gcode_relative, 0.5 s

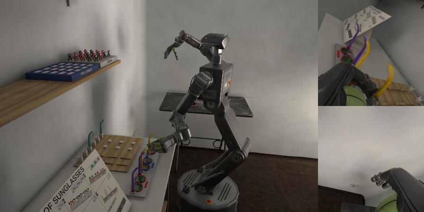R 481 -178 453, 0 0 -100, 100 0 0, 96, tips 15 -12 123, 21 106 124, 4 106 125, -13 107 122, -28 104 102. L 159 678 97, 89 34 -31, 35 -93 -1, 0, tips 15 -39 123, 24 -53 125, 7 -53 125, -10 -43 56, -22 -41 51. Base. Camera -492 1716 782, 47 -81 -34, -86 -50 1

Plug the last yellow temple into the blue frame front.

T1 G91 G1 X0.4 Y0.0 Z-0.2
T2 G91 G1 X-9.9 Y-1.0 Z-3.9
T2 M100 (thumb) 1.1 0.4 0.8
T2 M100 (middle) 0.1 1.0 -0.1
